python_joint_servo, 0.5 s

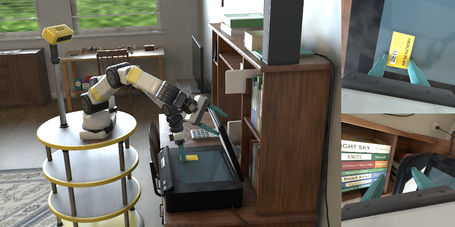R joints 54 44 -1 45 50 65 -11, 686 -687 1142, 80 15 -59, -48 -44 -76, 70. L joints -59 73 -10 46 -5 64 58, 546 -427 874, 16 1 -99, 3 -100 0, 53. Camera 443 -2103 1717, 3 94 -34, 100 -5 -4
right.servo_j([0.941, 0.774, -0.010, 0.790, 0.865, 1.135, -0.194])
right.gripper.move(0.070)
left.servo_j([-1.022, 1.269, -0.172, 0.804, -0.084, 1.109, 1.018])
left.gripper.move(0.053)

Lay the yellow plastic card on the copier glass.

right.servo_j([0.942, 0.776, -0.008, 0.789, 0.868, 1.134, -0.198])
left.servo_j([-1.021, 1.263, -0.171, 0.817, -0.083, 1.099, 1.017])
left.gripper.move(0.066)
